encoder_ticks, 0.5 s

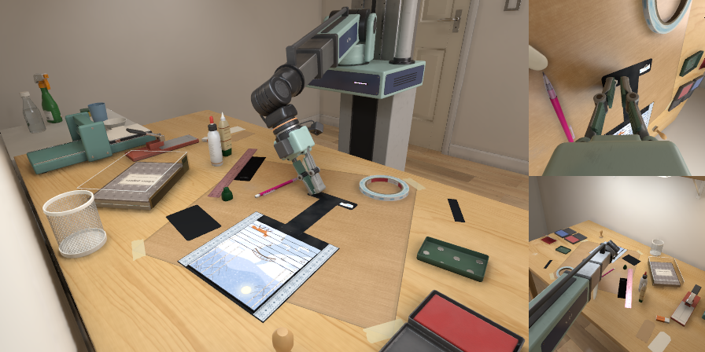R joints -22 80 98 110 33 -73 9, 645 373 20, -6 55 -84, -8 83 55, 11. Torso joints 582. Camera 1151 822 382, -56 -70 -44, -76 64 -5
1795,2963,98,110,2428,1214,2149,11,582

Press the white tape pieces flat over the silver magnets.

1752,2983,104,116,2286,1183,2232,11,581
